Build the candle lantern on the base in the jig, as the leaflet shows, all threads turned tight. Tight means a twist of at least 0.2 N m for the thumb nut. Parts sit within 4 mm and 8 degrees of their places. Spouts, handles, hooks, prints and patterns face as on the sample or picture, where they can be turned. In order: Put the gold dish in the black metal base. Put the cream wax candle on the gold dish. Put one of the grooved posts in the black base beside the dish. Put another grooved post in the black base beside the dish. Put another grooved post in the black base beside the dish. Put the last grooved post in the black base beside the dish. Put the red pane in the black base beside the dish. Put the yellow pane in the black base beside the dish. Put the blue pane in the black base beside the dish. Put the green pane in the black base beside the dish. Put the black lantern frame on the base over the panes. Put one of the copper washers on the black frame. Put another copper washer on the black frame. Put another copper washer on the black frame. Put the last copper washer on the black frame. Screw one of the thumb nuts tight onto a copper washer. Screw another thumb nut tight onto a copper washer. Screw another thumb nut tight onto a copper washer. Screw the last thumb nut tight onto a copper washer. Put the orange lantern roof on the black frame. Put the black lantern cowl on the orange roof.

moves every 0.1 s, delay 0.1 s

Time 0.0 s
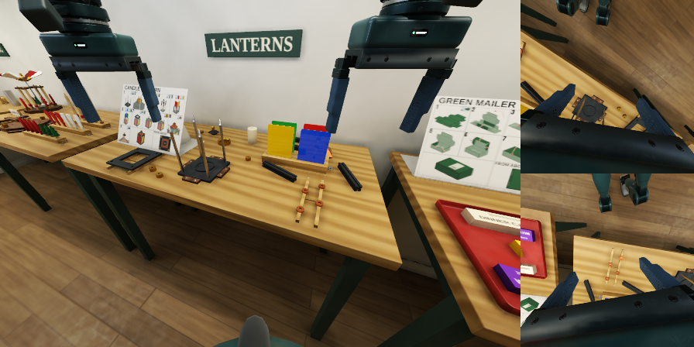C534 R545525318499600500400499497110e600486268 L437528335500600499400500498110e403490270 E498534

hold
B501501500
B504504500
B508507499
B513511499
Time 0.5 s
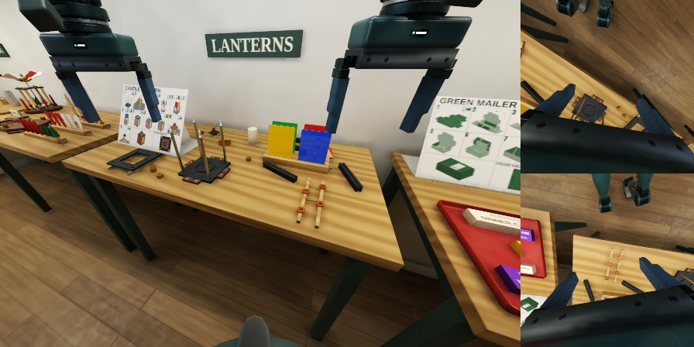C534 R545525318499600500400499497110e600486268 L437528335500600500400500498110e404490270 E498534

B517515499
B521519499
B524522498
B527524498
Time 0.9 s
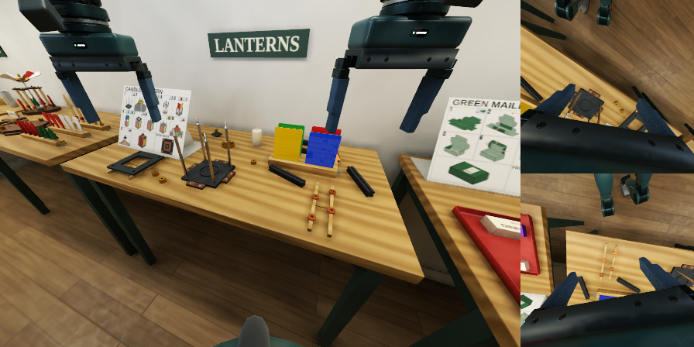C534 R545525318499600501400499497110e600486269 L437528335500600500400500498110e403490270 E498534

B530527498
B533530497
B536532497
B537533497
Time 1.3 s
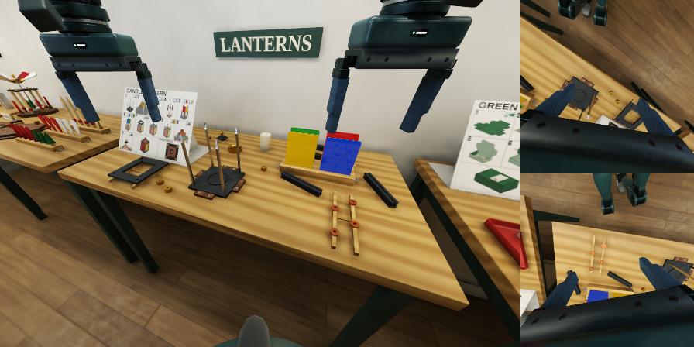C534 R545525318499600500400499497110e602486267 L437528335500600499400500498110e405490268 E498534

B539535497
B541537497
B542538497
B542538497
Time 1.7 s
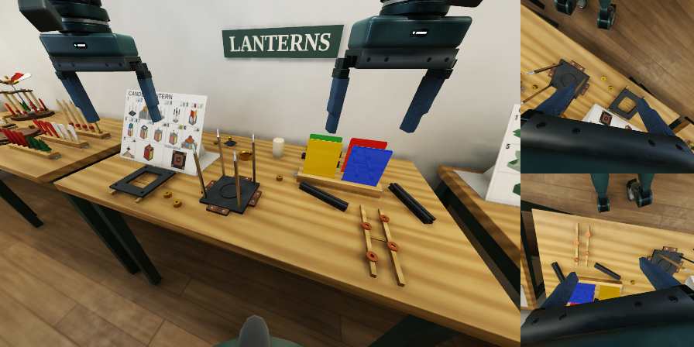C534 R545525318499600500400499497110e600486269 L437528335500600500400500498110e403490270 E498534

B542538497
B542537497
B541537497
B540536497
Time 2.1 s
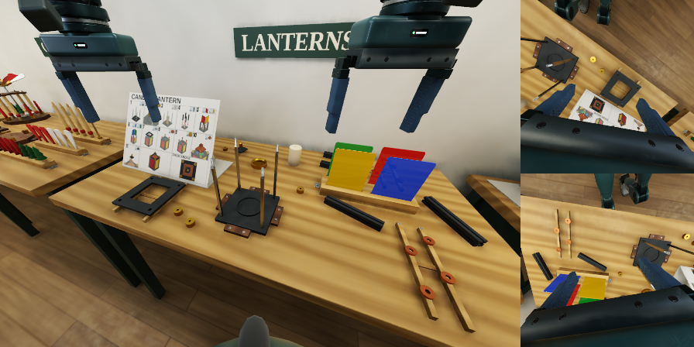C534 R545525318499600500400499497110e602486266 L437528335500600499400500498110e405490268 E498534

B539535497
B537533497
B534530498
B531528498
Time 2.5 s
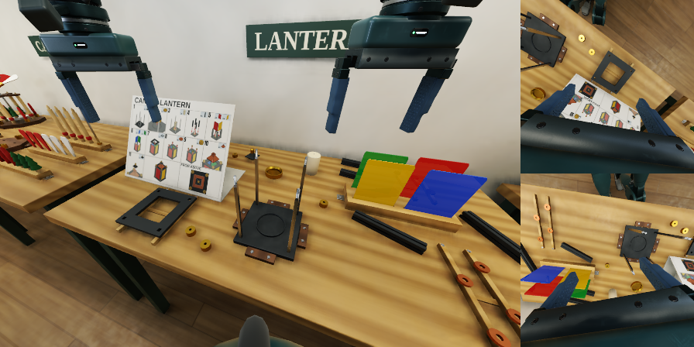C534 R545525318499600500400499497110e602486267 L437528335500600499400500498110e405490268 E498534

B529526498
B526523498
B522520498
B518517498
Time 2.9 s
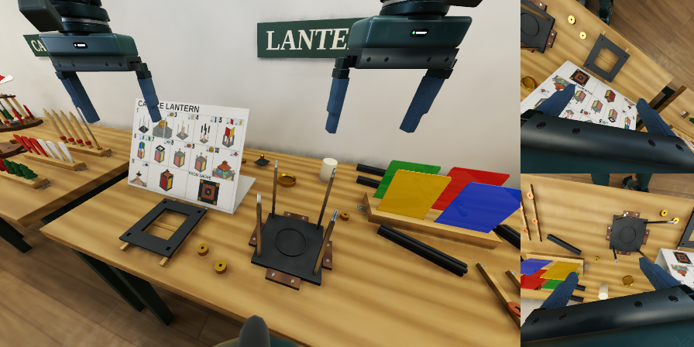C534 R545525318500600500400500497110e601486267 L437528335500600499400500498110e405490268 E498534

B515513499
B511509500
B507506500
hold
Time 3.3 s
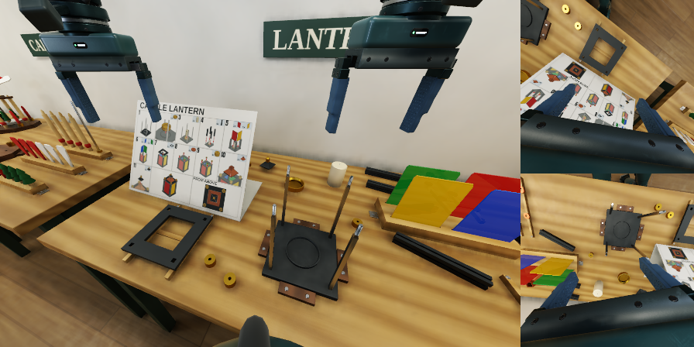C534 R545525318500600500400500497110e600486268 L437528335500600499400500498110e404490270 E498534

hold
hold
hold
hold
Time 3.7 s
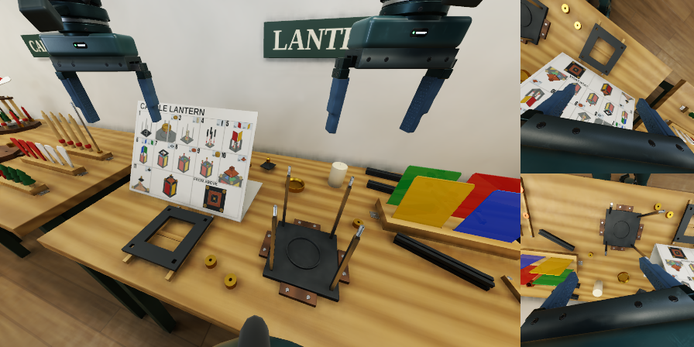C534 R545525318499600500400499497110e600486268 L437528335500600499400500498110e403490270 E498534

E500502
E502517
E504540
E506557
E506554
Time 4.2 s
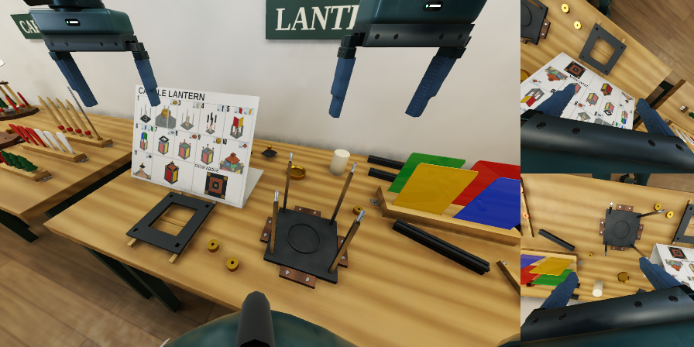C540 R546523318499600500400499498110e600484268 L438526337500600499400500499110e404488272 E499540

hold
hold
hold
hold
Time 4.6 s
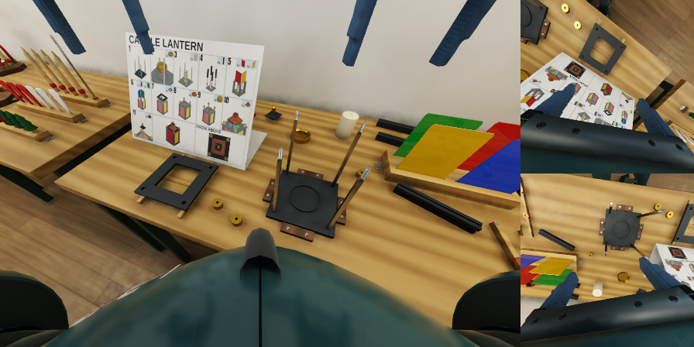C548 R547520319499600500400499500110e601481268 L440523339500600499400500500110e404485275 E500548

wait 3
R500499500 L500499500
R500496500e500496500 L500496500e500496500
R500491500e500490500 L500491500e500490500
R500485500e500485500 L500485500e500485500
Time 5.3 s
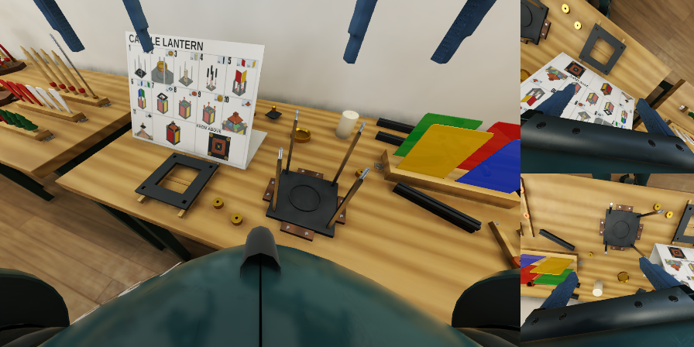C549 R548520319499600500400499500110e601482268 L440523339500600499400500500110e405485275 E500549

R500481500e500482500 L500481500e500482500
R500476500e499479500 L500476500e501479500
R500475500e499478500 L500475500e501478500
R500477500e499479500 L500477500e501479500
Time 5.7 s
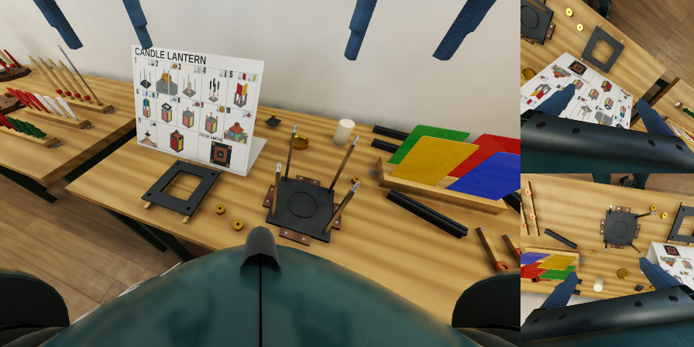C549 R548519319499600500400499500110e600482268 L440522339500600499400500500110e405486275 E500549

R500480500e500480500 L500480500e500480500
R500480500e500480500 L500480500e500480500
R500481500e500480500 L500481500e499480500
R500481500e500480500 L500480500e500480500
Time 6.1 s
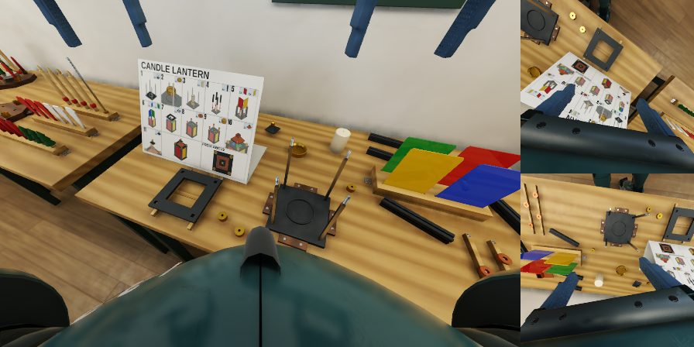C549 R548518319499600500400499500110e600482268 L440521339500600499400500500110e405486275 E500549

R500481500e501480500 L500481500e500480500
R500480500e500480500 L500480500e500480500
R500480500e500480500 L500480500e500480500
R500479500e500480500 L500480500e500480500
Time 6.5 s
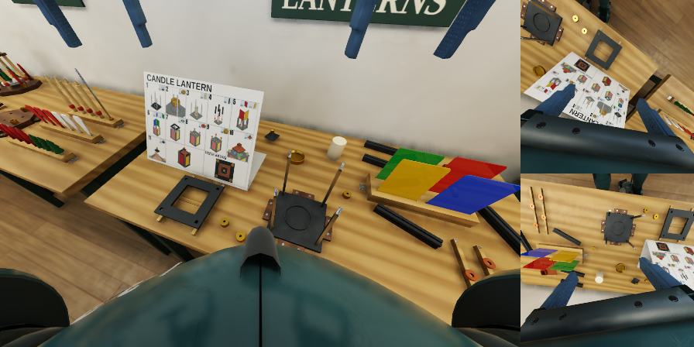C549 R548518319499600500400499500110e600482268 L440521339500600499400500500110e405485275 E500549

R500479500e500480500 L500480500e500480500
R500481500e500480500 L500480500e500480500
R500481500e500480500 L500480500e500480500
R500480500e500480500 L500480500e500480500
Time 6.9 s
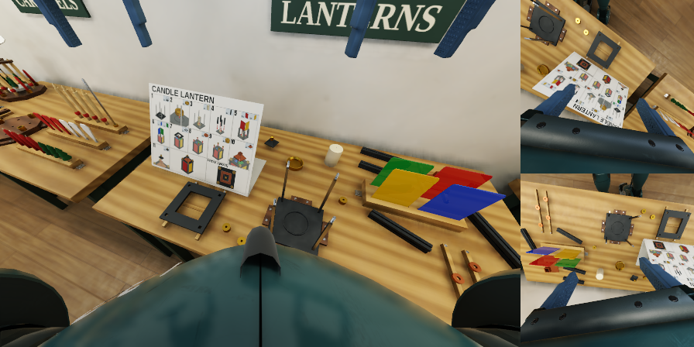C549 R548518319499600500400499500110e600481268 L440521339500600499400500500110e405484275 E500549

R500481500e501481500 L500482500e499481500
R500481500e500480500 L500481500e500480500
R500482500e501480500 L500482500e500480500
R500485500e502481500 L500485500e498481500
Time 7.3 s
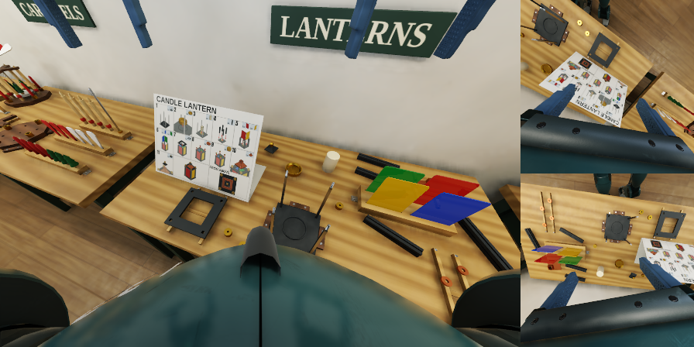C549 R548519319499600500400499500110e600482268 L440521339500600499400500500110e405486275 E500549

R500491500e502487500 L500491500e498487500
hold
hold
L500499500
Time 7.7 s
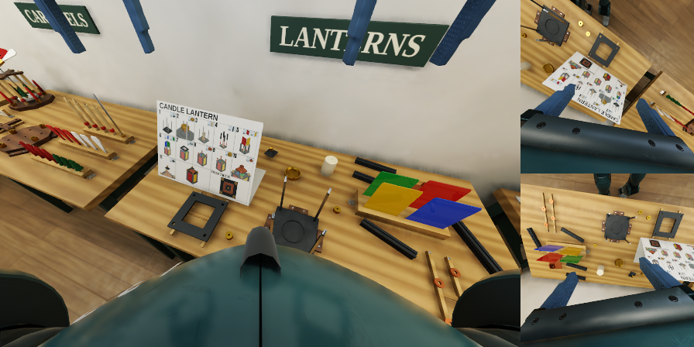C548 R547520319499600501400499500110e601481268 L440523339500600500400500500110e404485275 E500549

hold
hold
R499510505500500500476
R498522511
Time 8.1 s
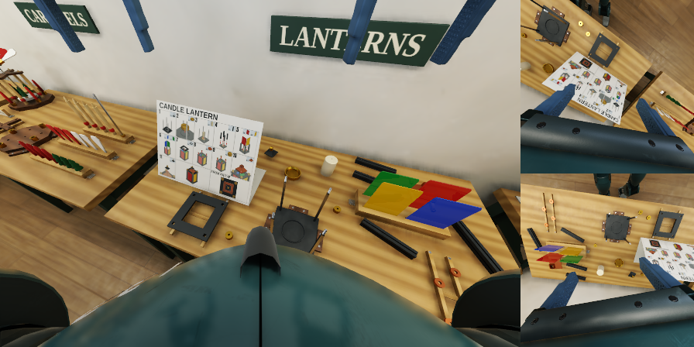C549 R548520319499600500400499500110e601481268 L440523339500600499400500500110e405485275 E500549

R497536518e500508514
R496545523501499500500e498509517
R495549524e497512521
R495550524e496514523
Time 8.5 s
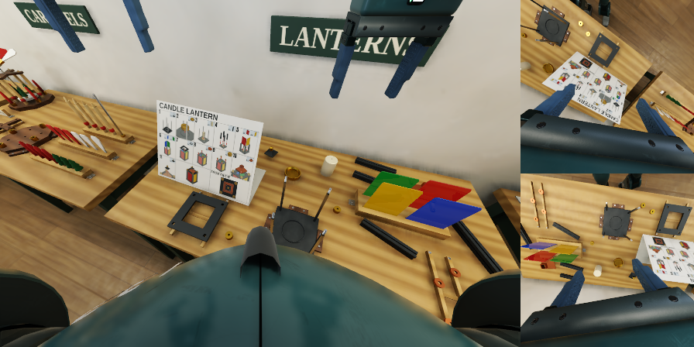C549 R546538327500600501400500499086e600484274 L440523339500600499400500500110e405485275 E500549

R495551525501500500500e494515523
R495550525502499500500e496521526
R495549525e497527527
R495550525e494526526
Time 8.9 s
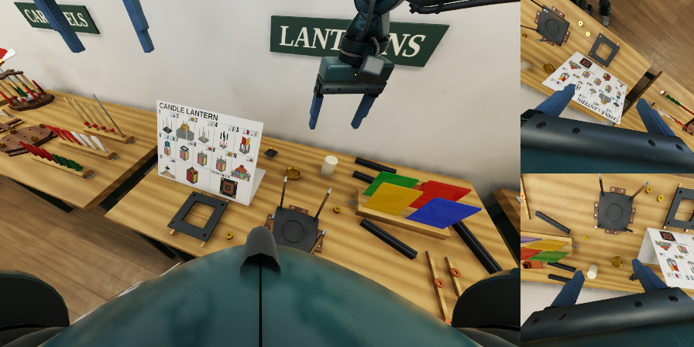C549 R544558337500600502400500498086e598492285 L440523339500600499400500500110e405485275 E500549

R495550525502499501500e490523524
R494550525e489524523
R495550525502499500500e490533524
R495550525
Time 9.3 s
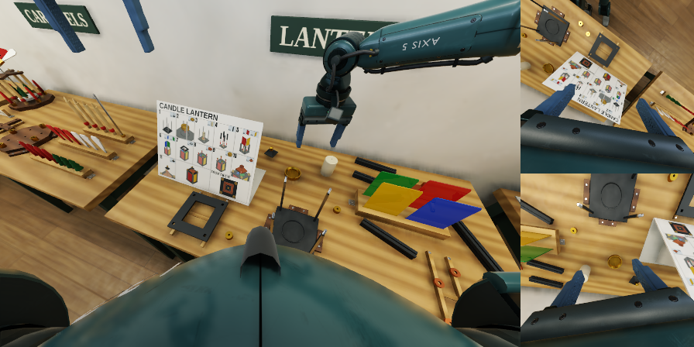C549 R542583349500600504400500497086e594504297 L440523339500600500400500500110e405485275 E500549

R495550525
R495550525502499501500
R494549525
R495549526
